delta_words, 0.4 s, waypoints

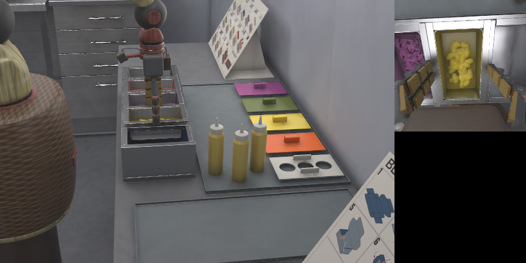R -112 634 1306, 1 100 0, 12 0 -99, 107. Base. Camera 749, 0 47 88, 100 -1 0

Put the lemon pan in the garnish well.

R right 0 tipaway 0 open 10
